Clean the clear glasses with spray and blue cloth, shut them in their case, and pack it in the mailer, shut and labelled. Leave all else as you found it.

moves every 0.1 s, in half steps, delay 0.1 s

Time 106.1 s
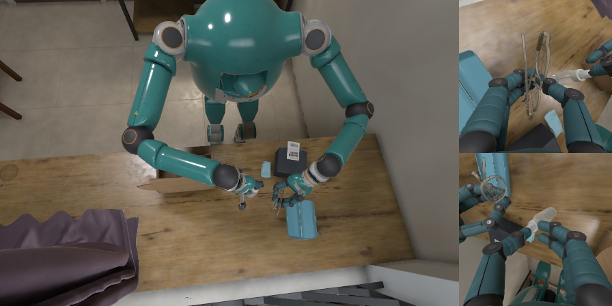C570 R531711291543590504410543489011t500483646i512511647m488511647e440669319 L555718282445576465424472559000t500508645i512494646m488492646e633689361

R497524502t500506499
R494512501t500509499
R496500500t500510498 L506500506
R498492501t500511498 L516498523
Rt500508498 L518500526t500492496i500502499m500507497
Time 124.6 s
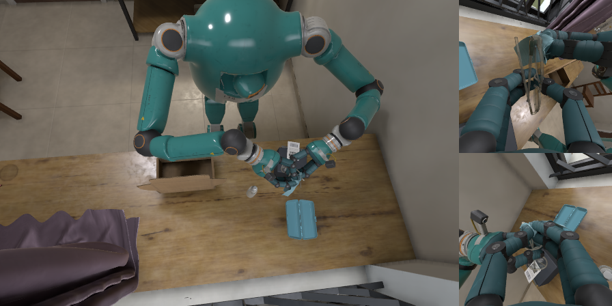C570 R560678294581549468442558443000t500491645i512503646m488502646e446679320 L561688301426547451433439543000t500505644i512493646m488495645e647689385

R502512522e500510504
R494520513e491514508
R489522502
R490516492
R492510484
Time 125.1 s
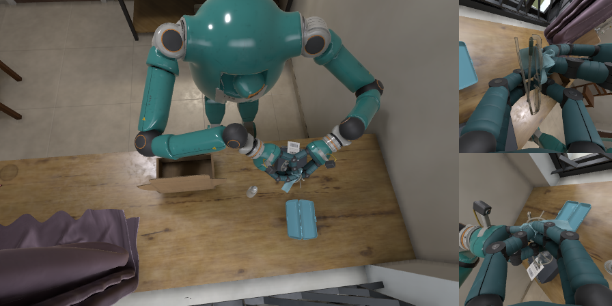C570 R560681297581549468442558443000t500491645i512503646m488501646e444682322 L561689301426547451433439543000t500505644i512493646m488495645e647689385

R494502478
R498492478 Li500510496m500508497
R505484485
R510482494
R515484509
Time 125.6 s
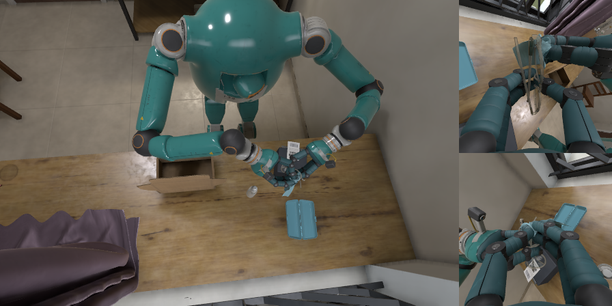C570 R559680293581549468442558443000t500491645i512503646m488501646e444680321 L561688301426547451433439543000t500505644i512494646m488495645e647689385

R515490524
R508506525
R500518519
R491524508
R488524496
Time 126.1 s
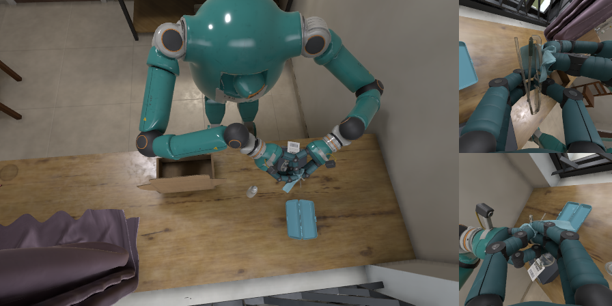C570 R561680298581549468442558443000t500491645i512503646m488501646e445682322 L561689301426547451433439543000t500505644i512494646m488495645e647689385

R487516482e483500503
R491506473e487490498
R498492473
R504482476
R512476488
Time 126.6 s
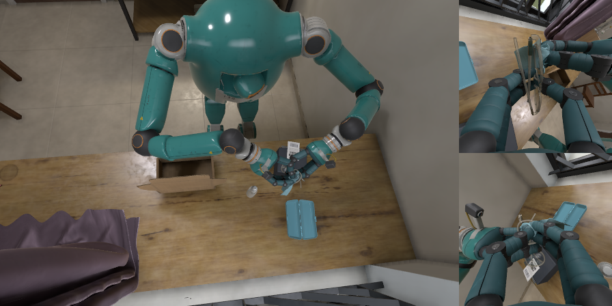C570 R558681293581549468442558443000t500491645i512503646m488501646e443680321 L561688301426547451433439543000t500505644i512493646m488495645e647689385

R515478505
R514490522
R513502532
R506504522
hold
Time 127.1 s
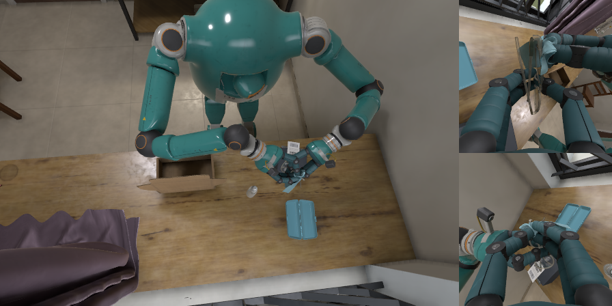C570 R561678297581549468442558443000t500491645i512503646m488501646e446680321 L561688301426547451433439543000t500505644i512494646m488495645e647689385

hold
hold
R473504502
R445508506e441502515
R429518510e427508526
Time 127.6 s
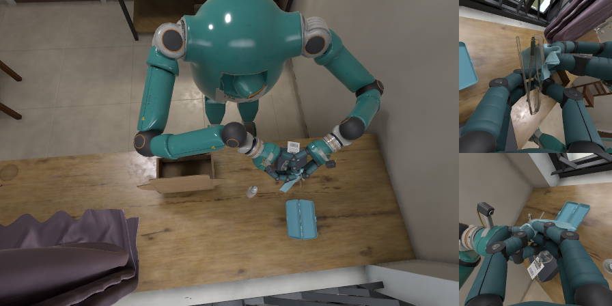C570 R556679298581549467442558443000t500491645i512503646m488501646e440680322 L561688301426547451433439543000t500506644i512494646m488495645e647689384

R430530517e426516533
R443538521e437520536
R458536519e452518532
R477520509
hold
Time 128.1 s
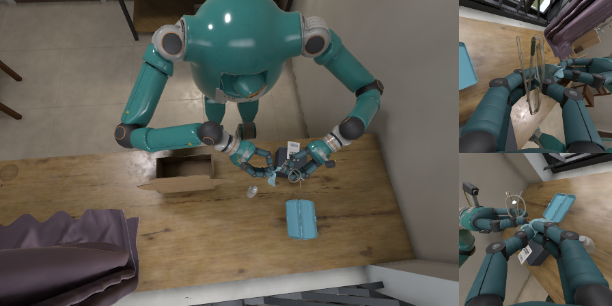C570 R542687302581549468442558443000t500491645i512503646m488501646e425685330 L561688301426547451433440543000t500506644i512494646m488495645e647689385

hold
hold
hold
hold
hold
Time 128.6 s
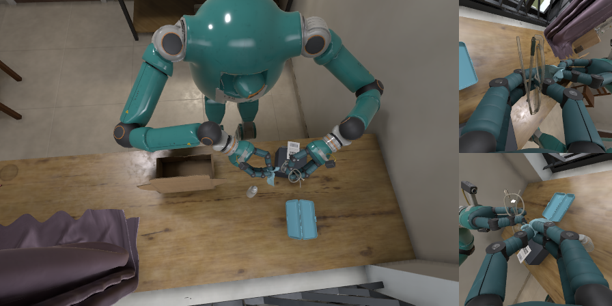C570 R542687302581549468442558443000t500491645i512503646m488501646e425685330 L561688301426547451433440543000t500506644i512494646m488495645e647689385

hold
R517508516
R531518532e537540503
R539524542e555566513
R544524541e567578522
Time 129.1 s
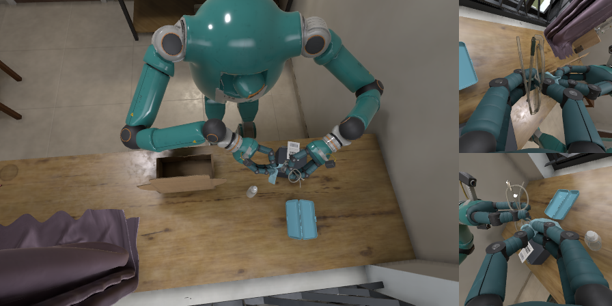C570 R548690308581549468442558443000t500491645i512503646m488501646e433693331 L561688301426547451433440543000t500506644i512494646m488495645e647689384

R544522530e567566525
R542520514e557550521
R533518501e542528512
R527514495e527512502
R523500503 Lt500490495i500507497
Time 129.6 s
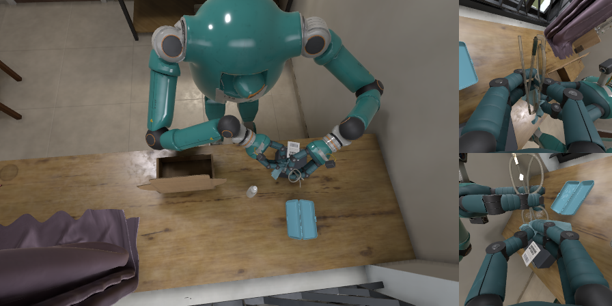C570 R558695312581549468442558443000t500491645i512503646m488501646e446704336 L561689301427547451433440543000t500505644i512495646m488494646e647689385

R518490510
R513482499 Lt500491496i500508497
R507480484
R496488474
R488500472
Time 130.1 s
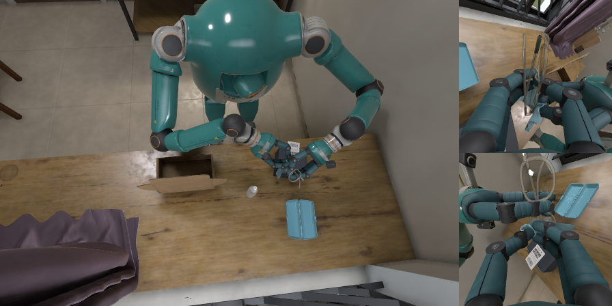C570 R560692310581549468442558443000t500491645i512503646m488501646e449702333 L561689301427547451433440543000t500504643i512495646m488493646e647689385

R485512479
R484522489
R489528502
R498526515
R511514526e507510507
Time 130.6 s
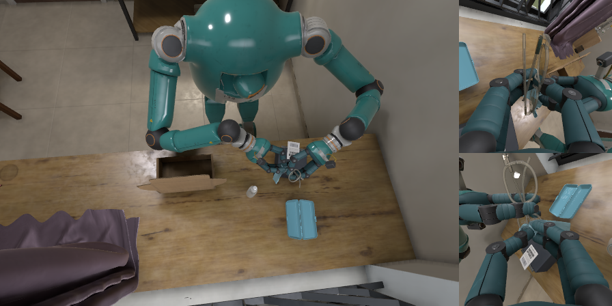C570 R557696310581549468442558443000t500491645i512503646m488501646e445705336 L561689301427547451433440543000t500504644i512495646m488493646e647689385

R520498530e521502499
R521484515e526494489
R516474500e522486482
R507474484e512482481
R498480473e500480484
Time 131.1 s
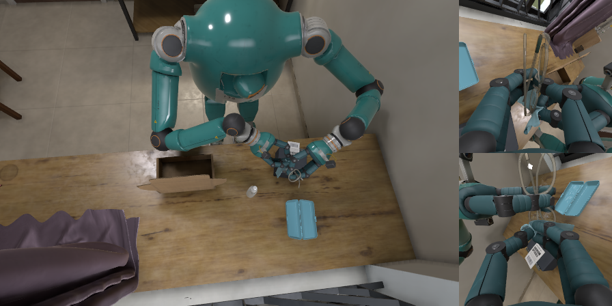C570 R560692312581549468442558443000t500491645i512503646m488501646e450703334 L561688301427547451433440543000t500504644i512495646m488493646e647689384

R488496470
R483510473
R483524487
R487530501
R497528514
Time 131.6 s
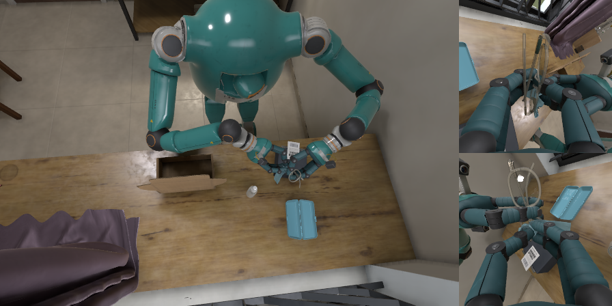C570 R557695308581549468442558443000t500491645i512503646m488501646e445704335 L561689301427547451433440543000t500504644i512495646m488493646e647689385

R506518522
R516502523
R521486520
R516478504
R510476489
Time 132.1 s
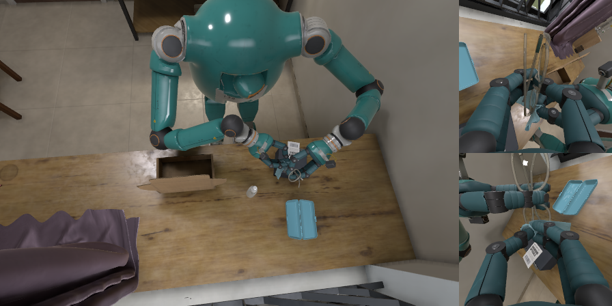C570 R560694313581549468442558443000t500491645i512503646m488501646e449705336 L561688301427547451433440543000t500504644i512495646m488493646e647689385

R499484479e498480485
R493494476e488486491
R489506481e483496499
R488516488
R492520498
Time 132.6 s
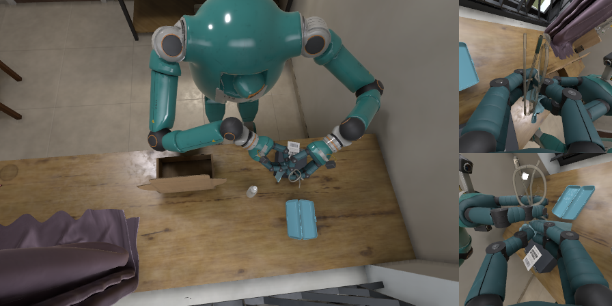C570 R558693309581549468442558443000t500491645i512503646m488501646e447703334 L561689301427547451433440543000t500504644i512495646m488493646e647689385

R494522506
R501518513
R509508518
R515494517
R517482508
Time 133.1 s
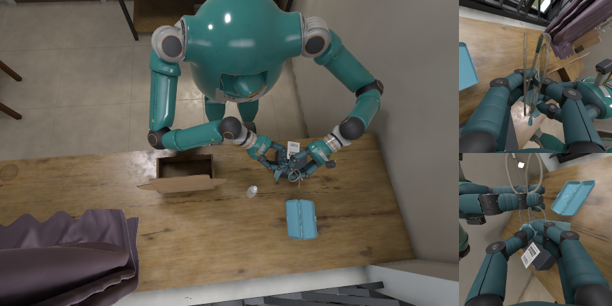C570 R559696312581549468442558443000t500491645i512503646m488501646e448706337 L561689301427547451433440543000t500504644i512495646m488493646e647689385

R513476494
R503480482
R494490475
R488502477
R485514483
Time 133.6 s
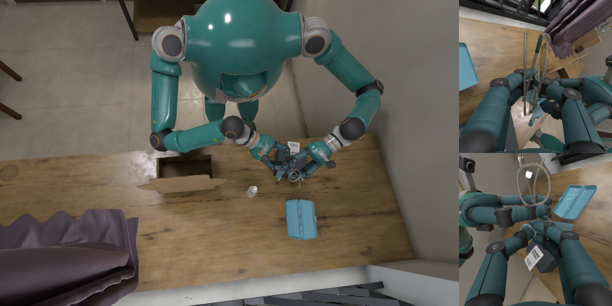C570 R559692309581549468442558443000t500491645i512503646m488501646e448703334 L561689301427547451433440543000t500504644i512495646m488493646e647689384

R486524492e477504509
R493526504e484508512
R500524516e495514515
R510514524e508512509
R516500523
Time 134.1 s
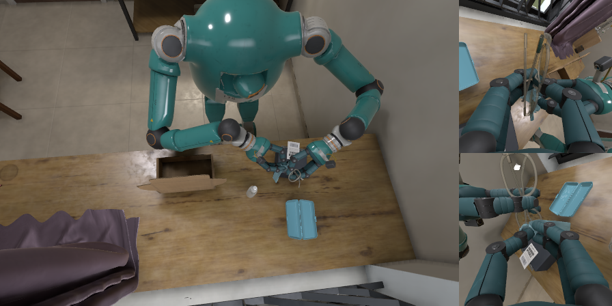C570 R557697311581549468442558443000t500491645i512503646m488501646e446706337 L561689301427547451433440543000t500504644i512495646m488493646e647689385

R518482510
R514470501
R491474496
R464482499
R442486500
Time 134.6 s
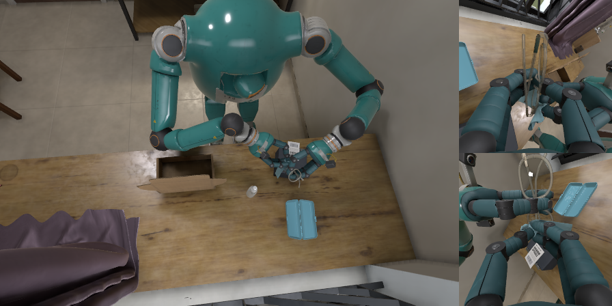C570 R556691312581549468442558443000t500491645i512503646m488501646e447704335 L561688301426547451433440543000t500504644i512495646m488495646e647689385

R432488497e434488507
R434492491e434486510
R440494490e438488514
R449496489e447488516
R460500489e457490514
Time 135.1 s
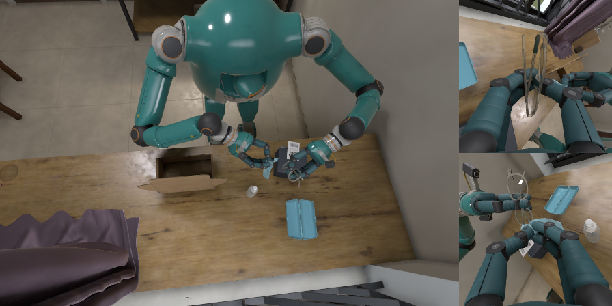C570 R539689310581549468442558443000t500491645i512503646m488501646e430701339 L561688301426547451433440543000t500504644i512495646m488495646e647689384

R477500493
hold
hold
hold
hold
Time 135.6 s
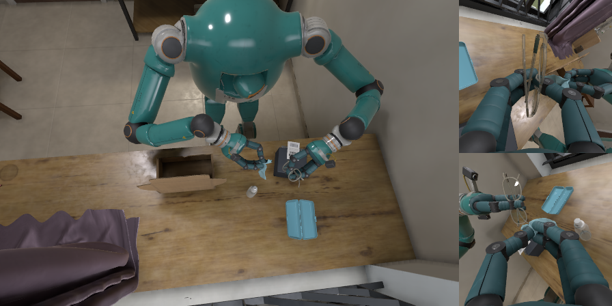C570 R536689309581549468442559443000t500491645i512503646m488501646e427700340 L561688301426547451433440543000t500504644i512495646m488495646e647689384

hold
hold
hold
hold
hold
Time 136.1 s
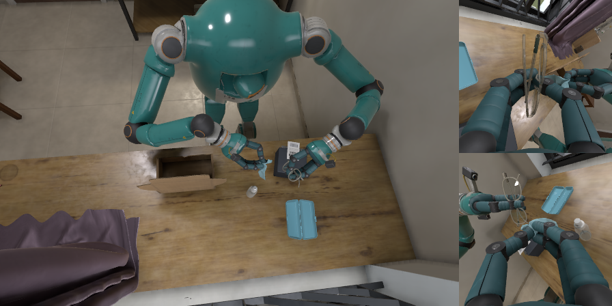C570 R536689309581549468442558443000t500491645i512503646m488501646e427700340 L561688301426547451433440543000t500504644i512496646m488495646e647689384

hold
hold
hold
hold
R500502500501500502500 L500496500
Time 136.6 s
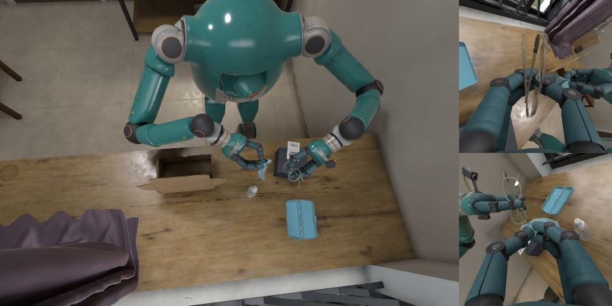C570 R536689309581549468442558443000t500491645i512503646m488501646e427700340 L561688301426547451433440543000t500504644i512496646m488495646e647689384

R502510499497490511500 L500474500
R503520498495482519500 L500448500
R503522498496478524500 L500428500
R504524500495476526500 L500418500
R504524500495476526500 L500418500
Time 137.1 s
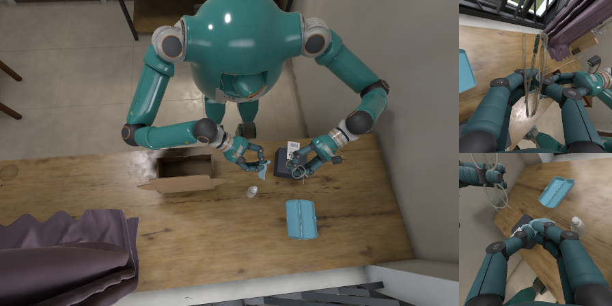C570 R537694309575562478443546432000t500491645i512503646m488501646e428693334 L561673301426547451433440543000t500504644i512496646m488495646e648681379

R504526500494476525500 L500426500
R506526499494478525500 L500438500
R507524500495478526500 L500450500
R507524500495476526500 L500472500
R506524499494476525500
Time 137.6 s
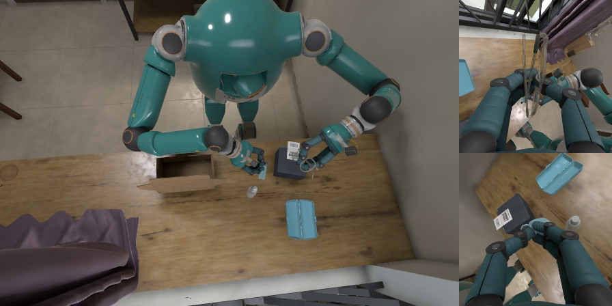C570 R538702309562578490450529418000t500491645i512503646m488501646e434685326 L561658301426547451433440543000t500504644i512496646m488495646e648672373

R506524499494478525500
R505524501494478525500
R505526501494478525500
R507526500495478526500 Lt500491495i500509496m500506497
R507524500495478526500
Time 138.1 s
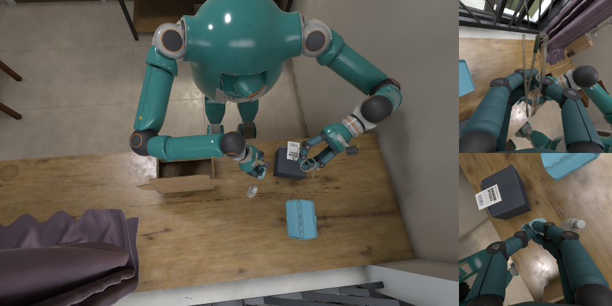C570 R539709309542590497464514408000t500491645i512503646m488501646e444678321 L561658301426547451433440543000t500504644i512496646m488495646e648672373

R507524500494476525500
R505526501494476525500
R505526501494478525500
R507526500494478525500 Lt500492496m500508497
R507524500496480524500
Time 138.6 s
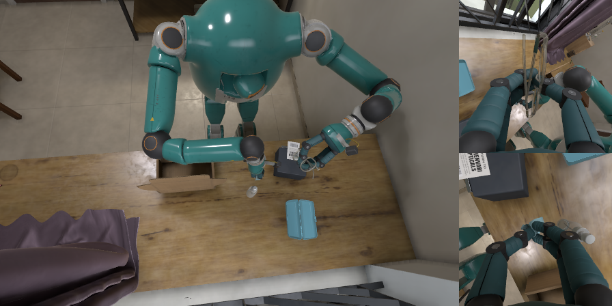C570 R540717310520598499484502401000t500491645i512503646m488501646e456674317 L561658301426547451433440543000t500503643i512496646m488495645e648672373

R503514501497488514500
L500498500
hold
R500500500500500500500
hold
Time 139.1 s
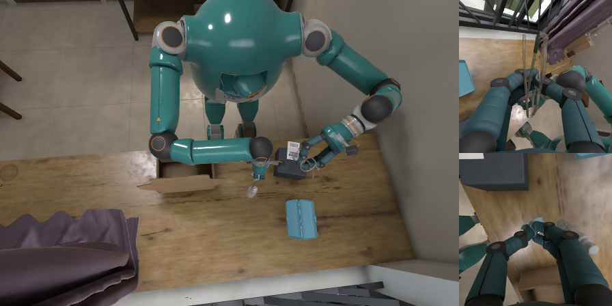C570 R540718310514599498490500401000t500491645i512503646m488501646e459673317 L561658301426547451433440543000t500504643i512496646m488496645e648672373

R503502501
R516512504
R527524507
R523534514
R512540523
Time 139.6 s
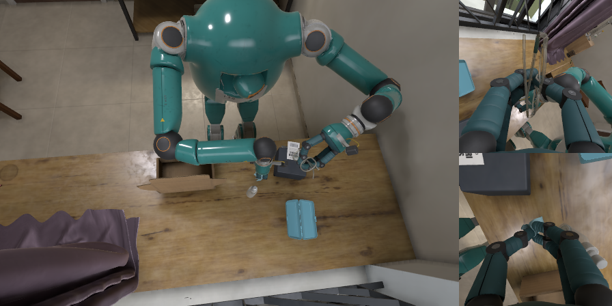C570 R545723311514599498490500401000t500491645i512503646m488501646e463675318 L561658301426547451433440543000t500504643i512496646m488496645e648672373

R504540530
R505536535e501518506
R504534537
R504534537
R504534537
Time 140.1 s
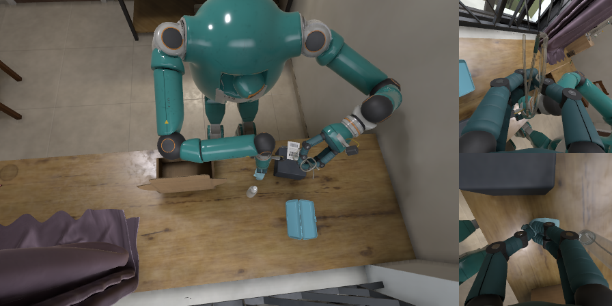C570 R546734321514599498490500401000t500491645i512503646m488501646e463681320 L561658301426547451433440543000t500504643i512496646m488496645e648672373

R503532536
R504528533
R502522527i500485492m500485492
R500512516t500511494i500494496m500494496
R500504504t500495499i500511500m500511500
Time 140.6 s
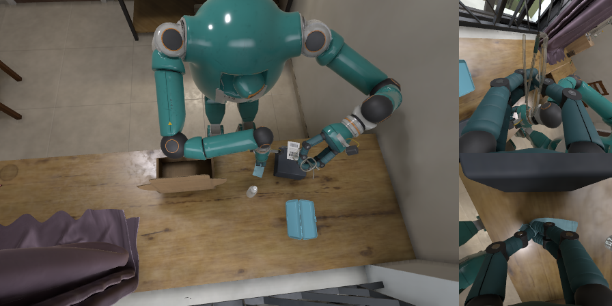C570 R547740329514599498490500401000t500491645i512503646m488502646e464686322 L561658301426547451433440543000t500504643i512496646m488496645e648672373

Rt500484501i500520501m500523501
Rt500480502i500523501m500525501
Rt500485502m500518501
Ri500509500m500508500
Ri500503500
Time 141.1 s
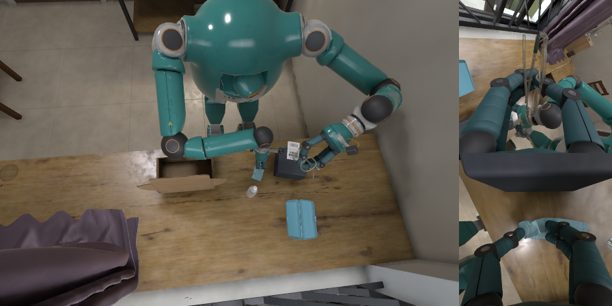C570 R547740329514599498490500401036t500473646i512526647m488526647e464686322 L561658301426547451433440543000t500504643i512496646m488496645e648672373

hold
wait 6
R500494500
R500488500
R500484500
R499482498
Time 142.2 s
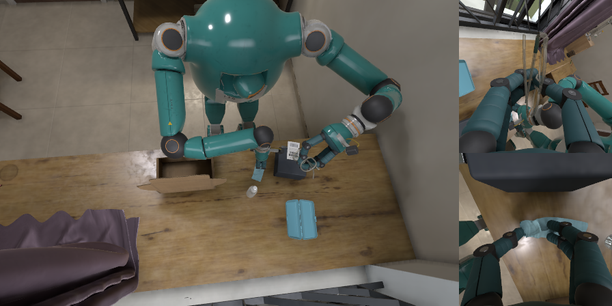C570 R547738329514599498490500401037t500472646i512526647m488526647e464686322 L561658301426547451433440543000t500504643i512496646m488496645e648672373

R492462491
R483440484
R481432481
R481436481
R488460488e492470491
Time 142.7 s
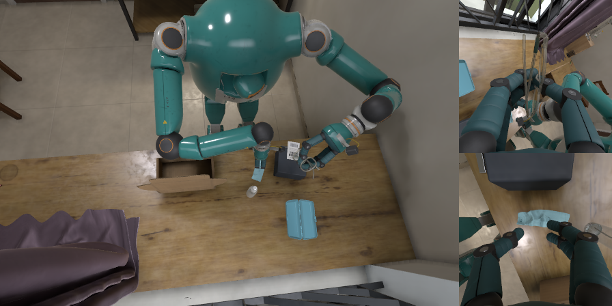C570 R543723325514599498490500401037t500472646i512526647m488526647e461678318 L561658301426547451433440543000t500504643i512496646m488496645e648672373

hold
R500498500
hold
hold
hold
R494480487498506492500 L500500500
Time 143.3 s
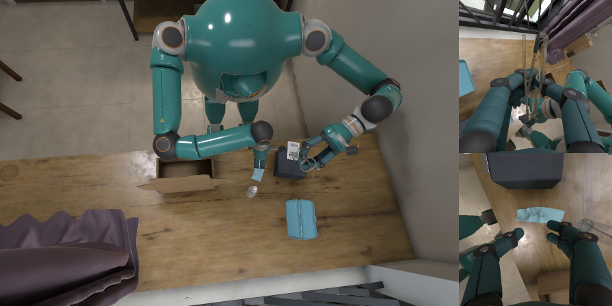C570 R542721324514599498490500401037t500472646i512526647m488526647e461676318 L561658301426547452433440543000t500504643i512496646m488496645e648672373

R487456475494512483500
R481442469491516477500
R482438467490518476500
R483436464490520476500
R480436463490520476500
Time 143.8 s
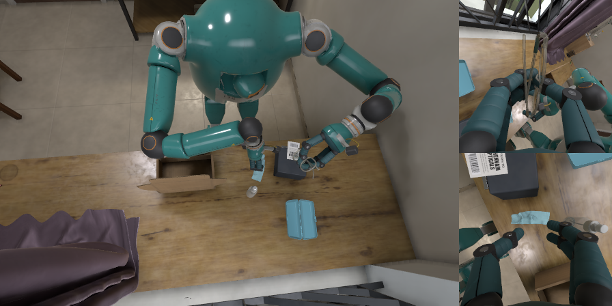C570 R539708316531594488476496403037t500472646i512526647m488526647e448673318 L561658301426547451433440543000t500504643i512496646m488496645e648672373

R481436465489518474500
R481436465489518474500
R481436465489520474500
R481436465490520476500
R483436464490518476500
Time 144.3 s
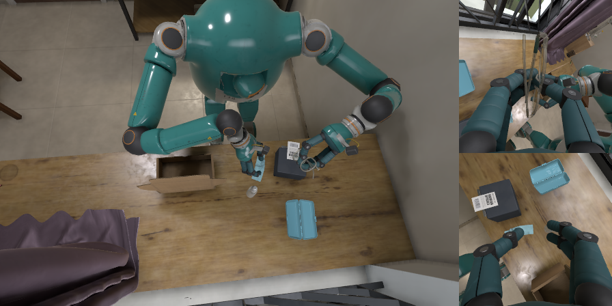C570 R534690306549582472457495410037t500472646i512526647m488526647e436671320 L561658301426547451433440543000t500504643i512496646m488496645e648672373

R483436464489518474500e466490509
R482440467490518476500e469490510
R483442468490518476500e475494508
R488450472492516479500
R489462478495512484500
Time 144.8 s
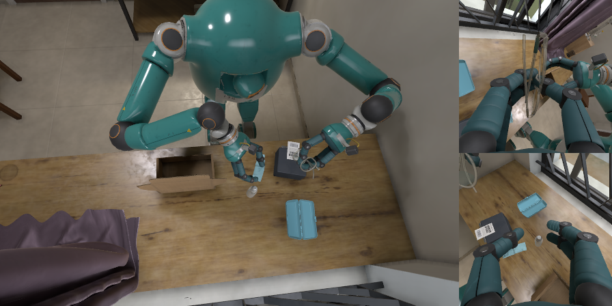C570 R530672296560566455441498419037t500472646i512526647m488526647e429669322 L561658301426547452433440543000t500504643i512496646m488496645e648673373

R494476487496506490500
R498492497498502497500
hold
hold
B500500499
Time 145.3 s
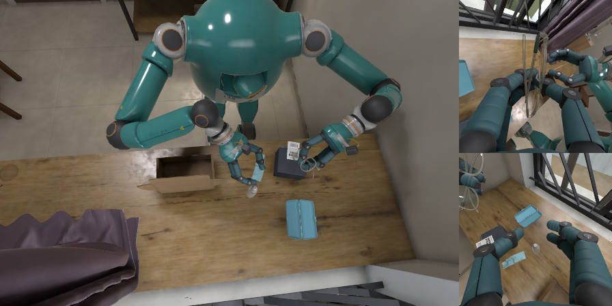C570 R529668294562562451438500421037t500472646i512526647m488526647e428669323 L561658301426547451433440543000t500504643i512496646m488496645e648672373

B501496493
B502489481
R496502498 B502482468
B503476457
B504471449
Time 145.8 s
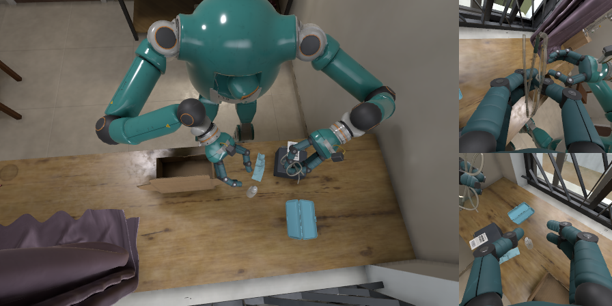C570 R511668292557562446431500427037t500472646i512526647m488526647e413669330 L544658296422547458437440549000t500504643i512496646m488496645e637673360

B504468444
B504468443
B504469445
B503472450
B503477458
